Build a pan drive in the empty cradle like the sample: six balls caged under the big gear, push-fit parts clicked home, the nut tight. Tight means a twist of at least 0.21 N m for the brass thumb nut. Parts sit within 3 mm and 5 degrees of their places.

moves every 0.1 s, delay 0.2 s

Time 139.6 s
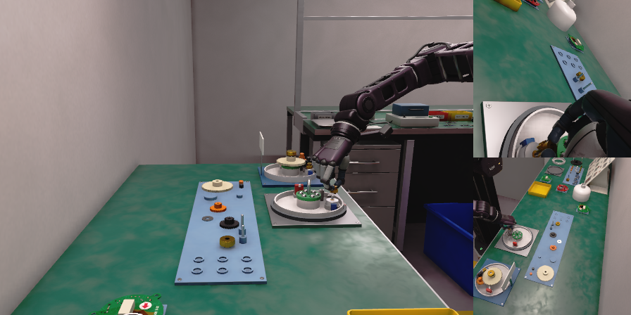C514 R554572449497600498427497431002t515528590i516548592m506538553r492535547l482535543e626505494

hold
R500500498501500501500
R499501498501500502500
R499502498501500502500
R499502499
R499502499
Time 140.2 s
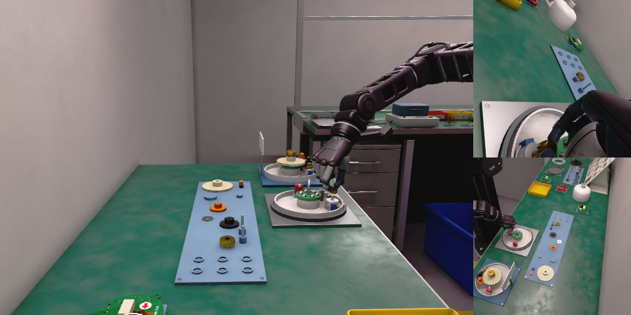C514 R553572449496600499427497431002t515528590i516548592m506538553r492535547l482535543e626505494

R500503499
R500505499
R500506499
R499506499
R500505499
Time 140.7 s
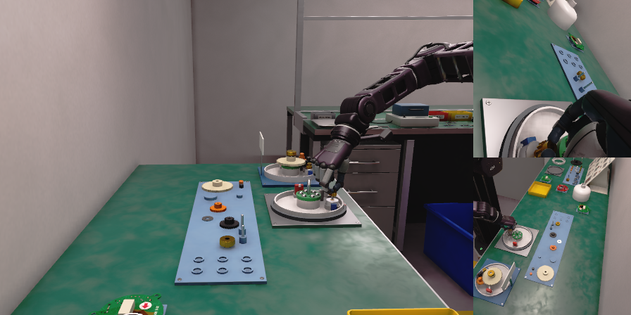C514 R553574449495600500427496431002t515528590i516548592m506538553r492535547l482535543e625505494

R500504499
hold
R500500499
hold
hold
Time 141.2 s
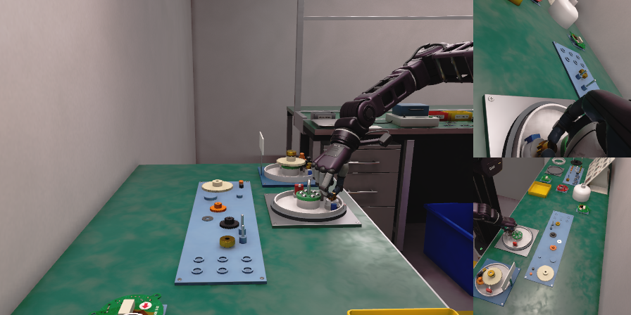C514 R553576449495600499427496431002t515527590i516547591m506538553r492535547l482535543e624505494

hold
hold
hold
Rt501503499i500496498r500501500
Rt500501500i500499500r500501500
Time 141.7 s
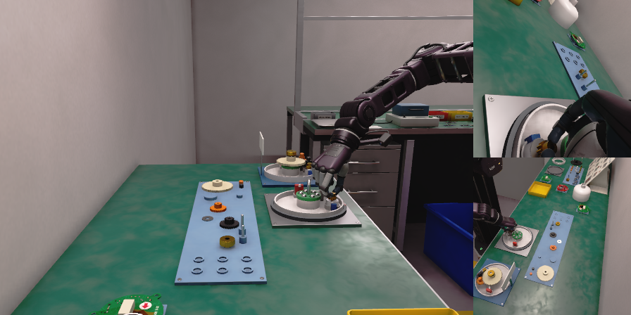C514 R553576449495600499427496431002t515527590i516547592m506538553r492535547l482535543e624505494

Rt500499500i500501500r500499500
Rt500496500i500504500r500499500
R500500499t500494501i500505500
Rt500496500
Rt500499500i499504500m500499504r500499502l500499502
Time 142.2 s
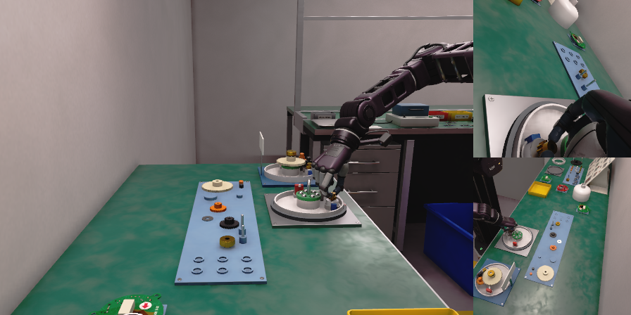C514 R553576449495600500427496431006t515525590i515550592m506538553r492535547l482535543e624505494

Rt500501500i499503500m500499506r500499505l500499504
Rm500499506l501498504
Rm500500505l500500502
Rm499500504r500500502l501499502
Rl500500501
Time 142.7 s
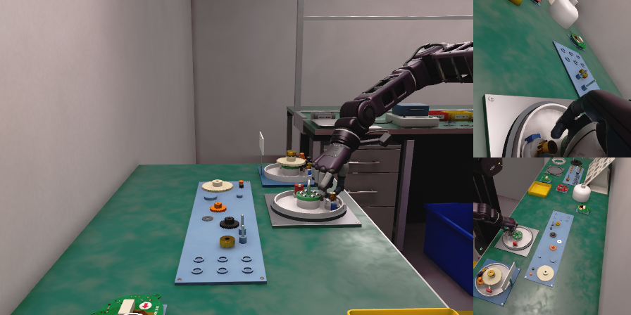C514 R553576449495600500427496431010t514523591i514555592m506537559r492534552l482533547e624505494

Rr500500502l500500501
Rl500500502
R500494499r499500502
R500486499
R496478495
R490474490t500501500
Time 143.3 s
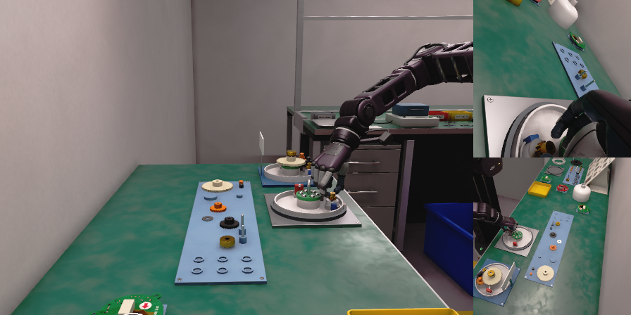C514 R553574449495600500427496431010t514523591i514555592m505536562r492534555l482533550e625505494

R478478482
R466488473501500499500
R457497467501500498500
R454500464
R455500464500500499500e441492481
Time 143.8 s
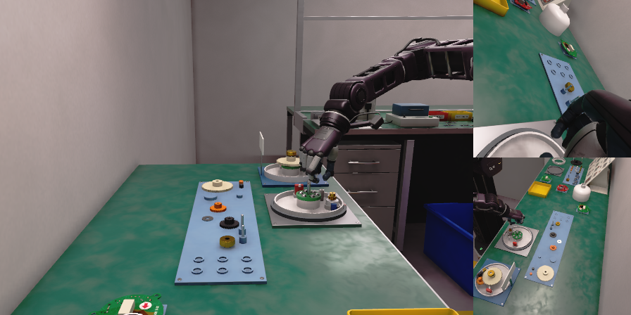C514 R543565441496600500427497431009t515524591i514555592m505536562r491534555l482533550e616503494

R456501465e445493477
R456501466500500500500e449495474
R457503465500500499500
R459504466
R461506469
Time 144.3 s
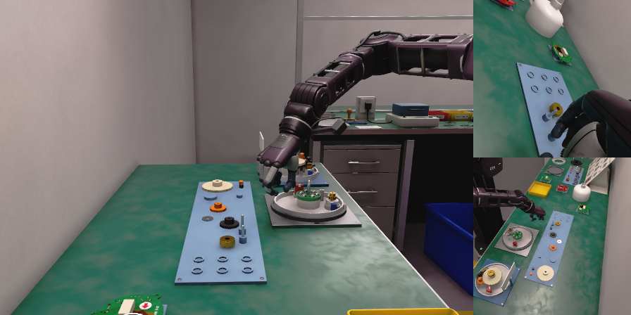C514 R520566424499600500427499431009t515524591i514555592m505536562r491534555l482533550e586499483

R468506475500501500500
R478508482
R488506490
hold
hold
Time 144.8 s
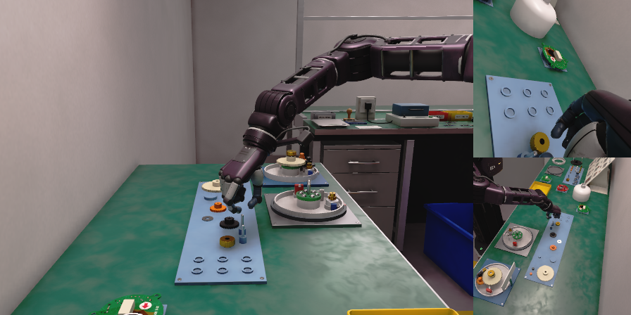C514 R504569411501600500427501432009t515524591i514555592m505536562r491534555l482533550e568502469

R501500500
hold
hold
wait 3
R502506500500499500500
R502514500
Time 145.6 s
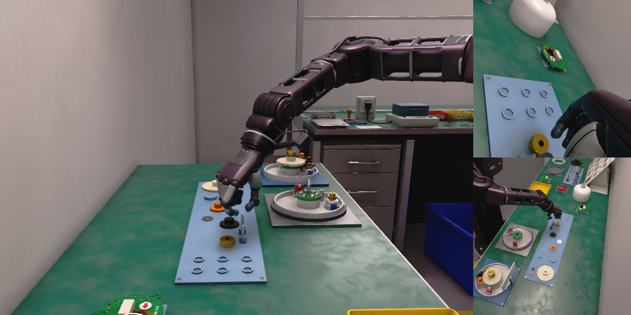C514 R503569411500600500427500432009t515524591i514555592m505536562r491534555l482533550e567502468

R502519499e497507497
R501517499
R500512499
R501507499
hold
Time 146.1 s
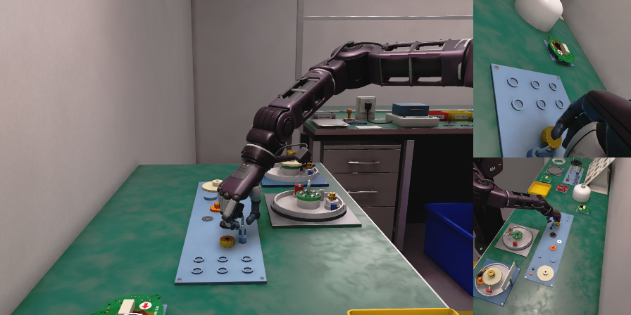C514 R504576411500600500427500431009t515524591i514555592m505536562r491534555l482533550e566505467

hold
hold
Rt500504500i501495500
hold
Ri501495500
Rt500502500i500495500
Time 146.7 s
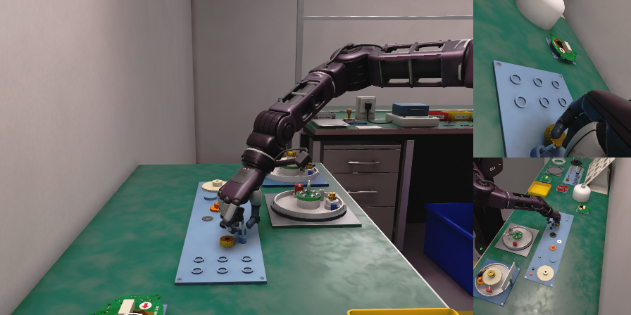C514 R504578411500600500427500431006t515526591i515553592m505536562r491534555l482533550e566506467

Ri500495500
Rt500497500i500495500
Rt500496500i501495500
Rt500501499i500498499
Rt500505498i500497497m500500499r500500499l500500499
